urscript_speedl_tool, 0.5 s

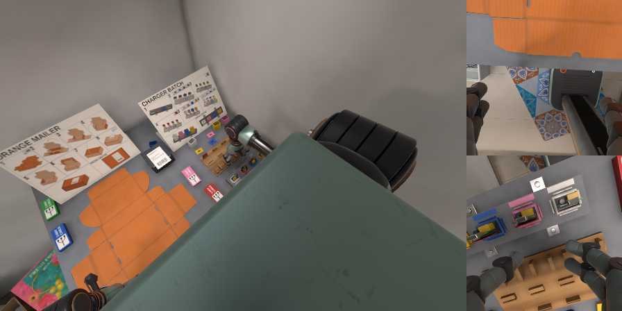R 15 719 398, 1 100 -3, -89 0 -46, 48, tips 0 -33 145, 12 32 146, -12 31 146. L -333 675 -110, 0 100 0, 72 0 69, 126, tips 0 75 145, 12 -74 147, -12 -74 147. Base. Camera 816, 0 86 50, 100 0 0

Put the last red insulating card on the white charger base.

speedl(in_tool([-0.177, 0.160, -0.004, 0.00, -0.04, -0.03]), a=5) # right
rq_move(157) # right
set_thumb([0.000, 0.000, 0.000]) # right
set_index([0.000, 0.000, 0.000]) # right
set_middle([0.000, 0.000, 0.000]) # right
speedl(in_tool([0.001, 0.000, 0.000, 0.00, 0.00, 0.00]), a=5) # left
rq_move(0) # left
set_thumb([0.000, 0.000, 0.000]) # left
set_index([0.000, 0.000, 0.000]) # left
set_middle([0.000, 0.000, 0.000]) # left
set_base([0.000, 0.000, 0.000])
